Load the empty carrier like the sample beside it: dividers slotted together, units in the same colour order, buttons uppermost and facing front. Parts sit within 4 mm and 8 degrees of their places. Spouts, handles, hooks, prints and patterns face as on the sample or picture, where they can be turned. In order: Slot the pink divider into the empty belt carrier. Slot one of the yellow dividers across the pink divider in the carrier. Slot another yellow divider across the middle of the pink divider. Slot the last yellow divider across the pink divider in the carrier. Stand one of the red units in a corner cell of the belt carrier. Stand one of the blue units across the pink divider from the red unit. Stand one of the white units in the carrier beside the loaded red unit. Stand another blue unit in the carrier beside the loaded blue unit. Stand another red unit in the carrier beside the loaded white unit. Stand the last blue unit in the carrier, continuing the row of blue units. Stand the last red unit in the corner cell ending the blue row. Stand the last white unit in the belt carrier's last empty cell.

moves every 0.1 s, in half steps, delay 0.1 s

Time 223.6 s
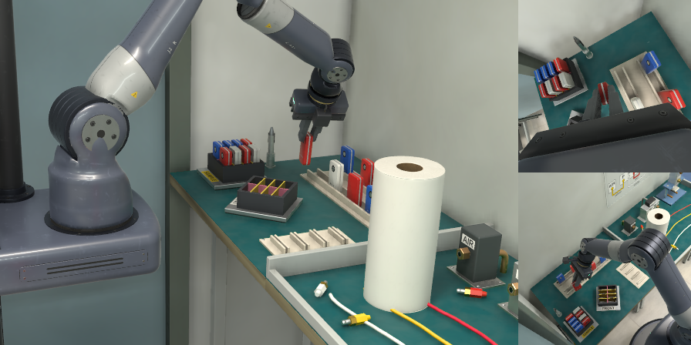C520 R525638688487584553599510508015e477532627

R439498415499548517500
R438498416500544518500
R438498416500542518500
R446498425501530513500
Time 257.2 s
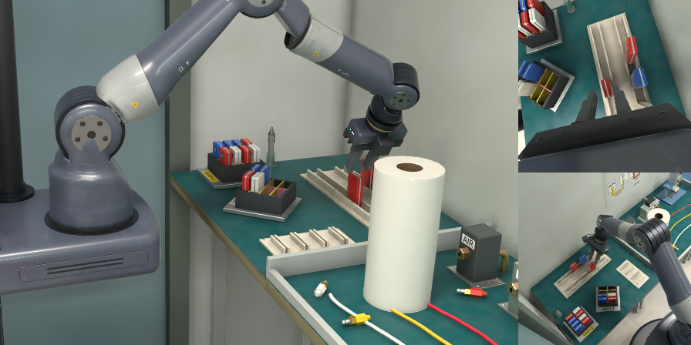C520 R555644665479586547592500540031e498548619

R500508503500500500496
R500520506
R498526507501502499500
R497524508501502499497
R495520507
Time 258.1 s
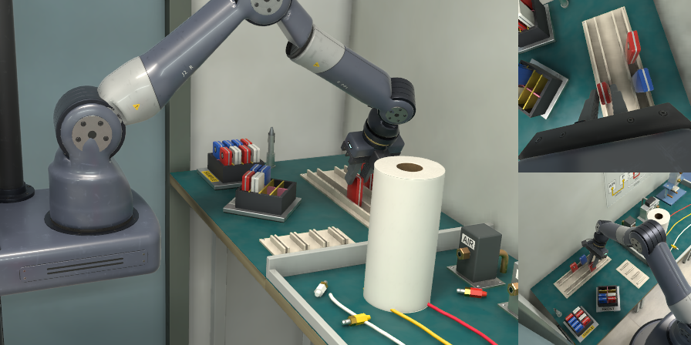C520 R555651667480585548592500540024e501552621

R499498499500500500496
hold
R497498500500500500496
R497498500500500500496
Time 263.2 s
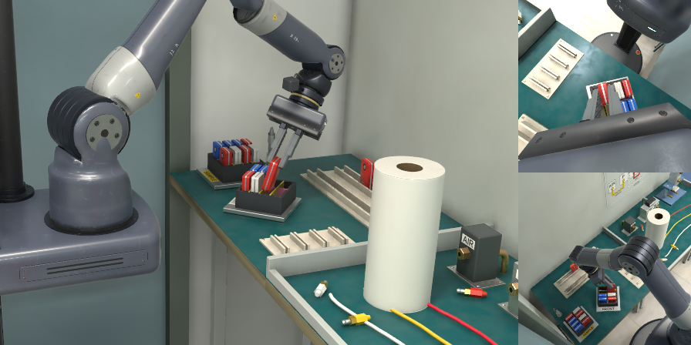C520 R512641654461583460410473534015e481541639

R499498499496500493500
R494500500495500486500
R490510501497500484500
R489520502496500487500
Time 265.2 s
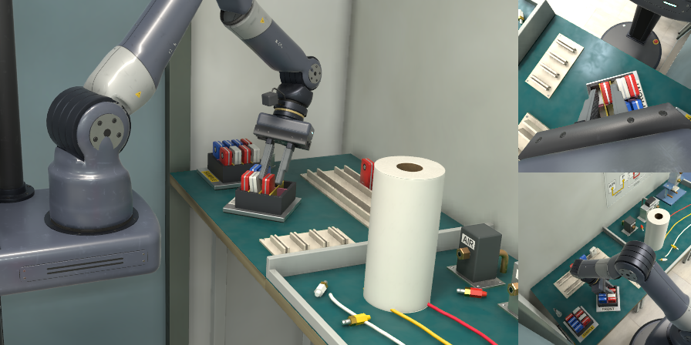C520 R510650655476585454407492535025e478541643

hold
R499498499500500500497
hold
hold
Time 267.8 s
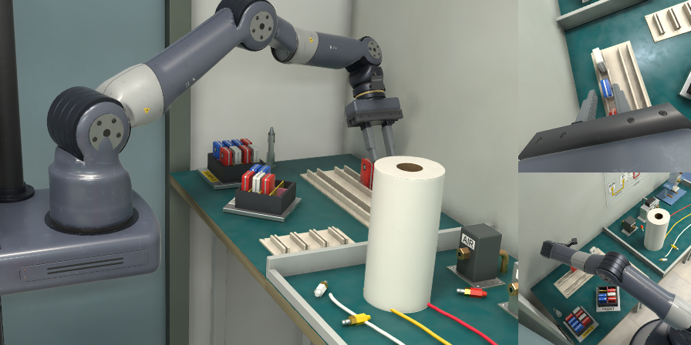C520 R570644676520584450407500463031e495570655

R499508496500500500496
R500518492
R502524487
R503524489
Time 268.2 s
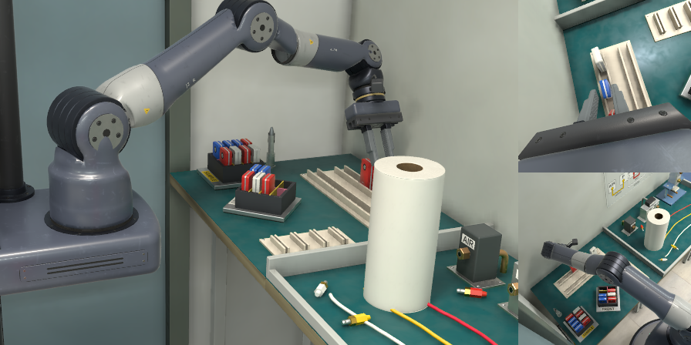C520 R570647675520584450407500463027e496571655

R502520490
R500516492
R500506494500500500497
hold
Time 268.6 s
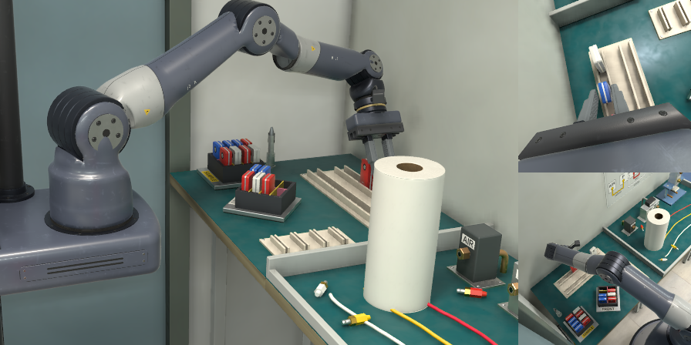C520 R571651674520584449407500463024e497572654

R499498499
R499500499500500500496
R499498499
R499498499500500500496
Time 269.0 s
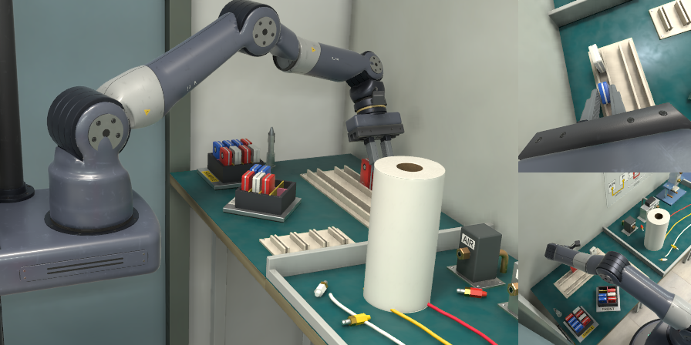C520 R571651674520584449407500463020e497573654

hold
R499498499500500500496
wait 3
R499484499
R499466499501502499500
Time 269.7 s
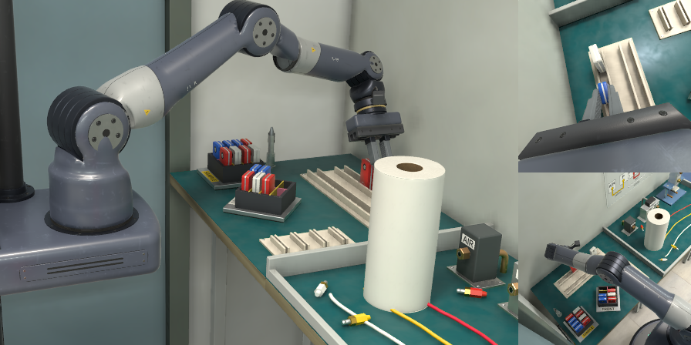C520 R571651674520584449407499463015e496572654

R492450497508508490500
R481448493516520482500
R469458493530536473500
R465476491539550465500
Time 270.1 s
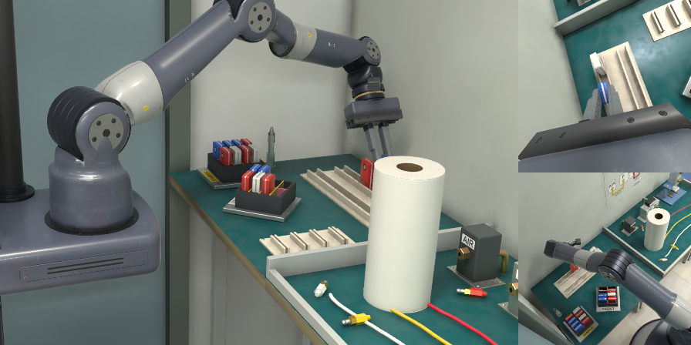C520 R568641673523586454404512473015e491558650

R466488493544558465500
R471494494548562467500
R475496496548562473500
R475496496549562477500
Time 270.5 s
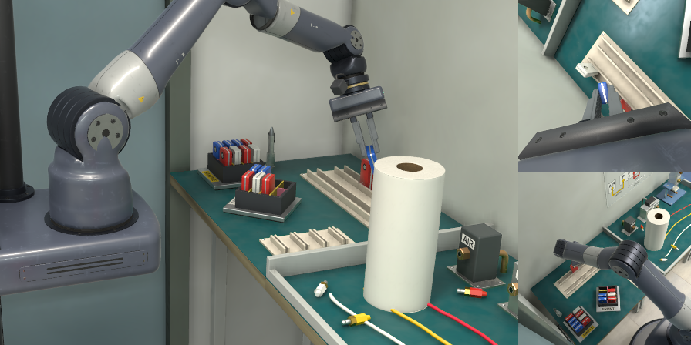C520 R561639673531592476413538532015e483544642

R475496496548562481500
R475498496549564485500
R475498496549564491500
R475498496547566495500
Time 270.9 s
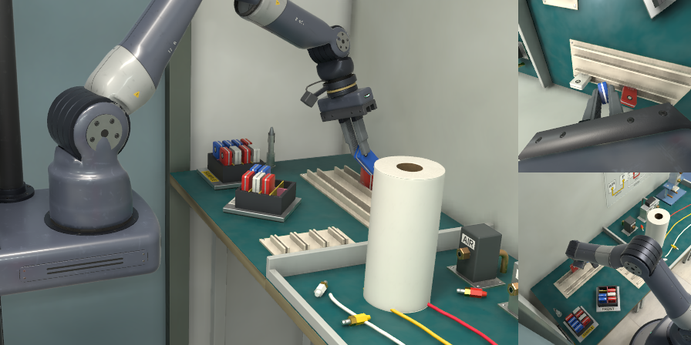C520 R556639672534594492439529574015e478536635

R473498497548566500500
R473498497548564502500
R473498494545564508500
R471498494546564512500
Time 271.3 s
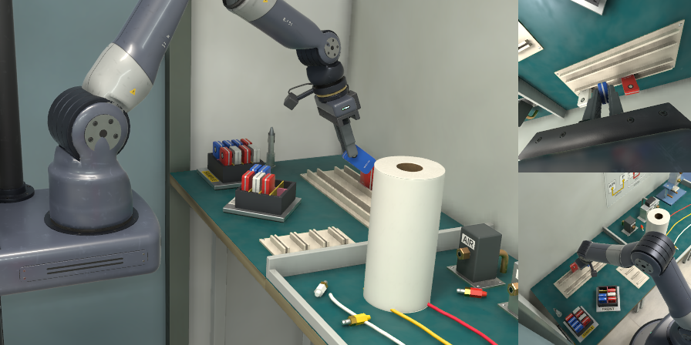C520 R550639672534594509484497599015e474531630

R472498496544564516500
R473498494543564521500
R473498494541564525500
R471498494541564528500
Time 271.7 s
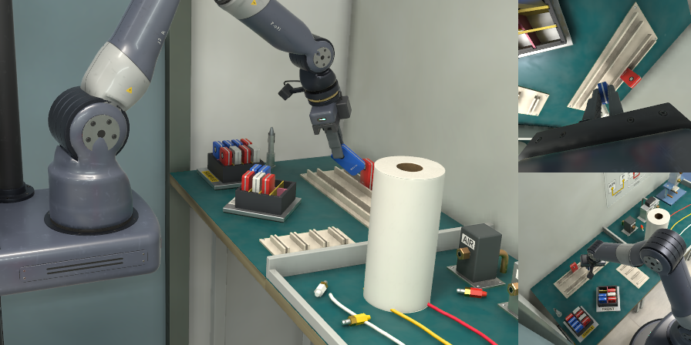C520 R544639671529592526540463584015e472528625

R469498496538562530500
R469498496536562534500
R472498496533560540500
R471498494532560541500
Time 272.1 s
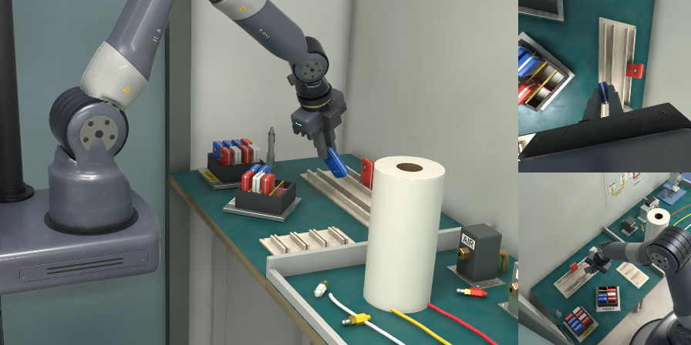C520 R538638670521589540582462543015e471527621

R468498494530558545500
R468496494527558548500
R466496493523558552500
R461498492520556555500
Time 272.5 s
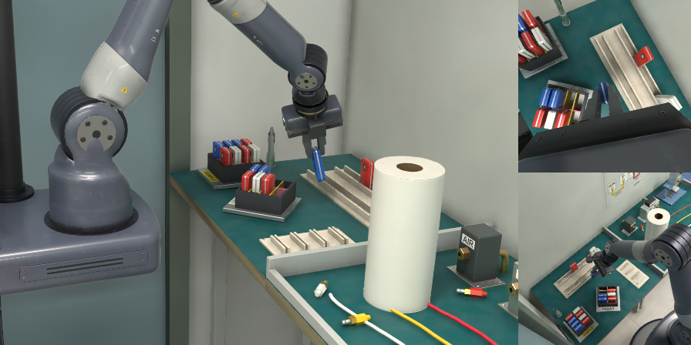C520 R531638669510585551600491496015e471526618

R451498488519550553500
R443498484513542547500
R451496485507526529500
R464498490502510511500
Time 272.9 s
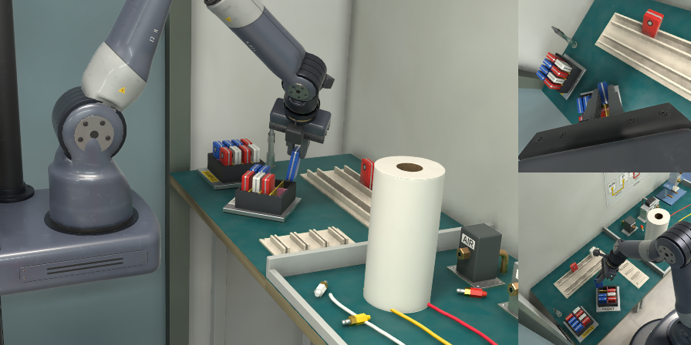C520 R521638667499581559591524468015e470525615

R479498492
hold
hold
hold
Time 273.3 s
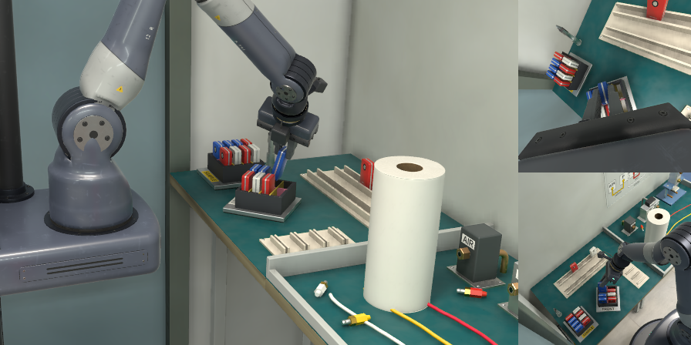C520 R517638666499581559590527466015e468524614

R500500500
hold
R501500499
R501500499
R500500500
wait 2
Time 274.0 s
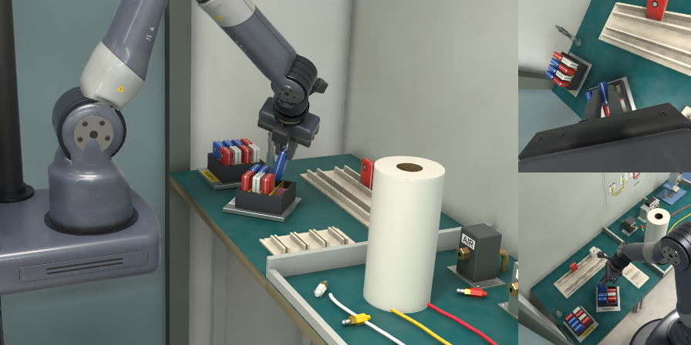C520 R518638666499581559590526466015e469525615

R496508501
R493516501
R494514500
R497508500
R501502499
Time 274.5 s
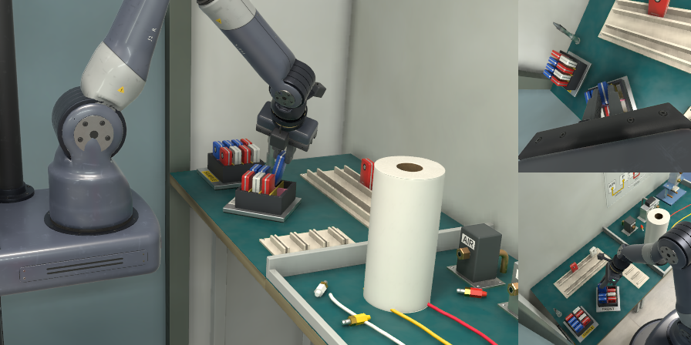C520 R517641666499581559590526466015e470526615

R503500497501500499500
R499498499499500493500
R493500501495500486500
R489510502495500486500
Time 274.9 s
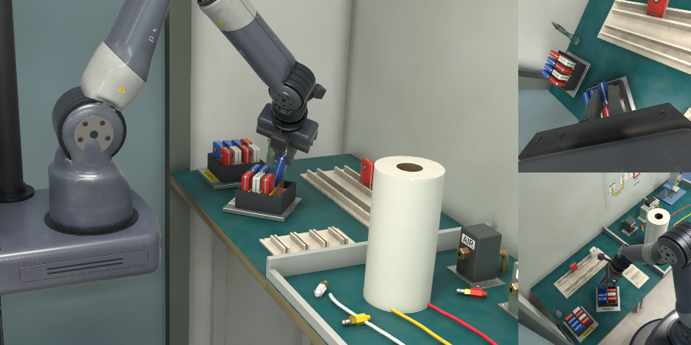C520 R517641666502581558591523466015e468525616

R490520501495500488500
R493526501496500490500
R491526502496500490500
R493522501498500491500
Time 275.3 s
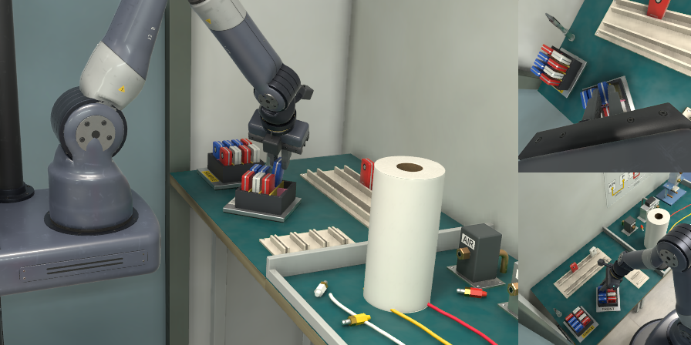C520 R515646667509583555593513465015e469525618

R494518500498500491500
R497512500
R499510499
hold
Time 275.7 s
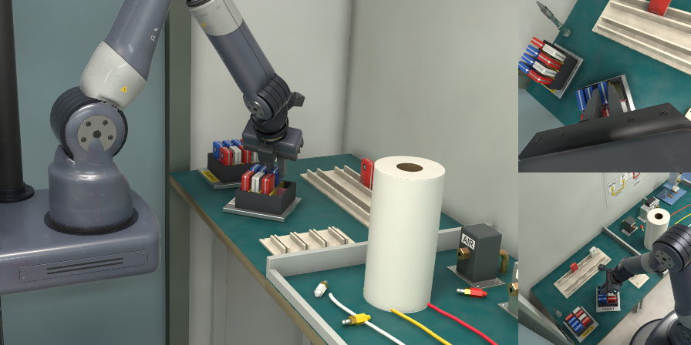C520 R514649667513583554593508465015e470526619

hold
hold
R499502499500500500510
R501500499500500500503
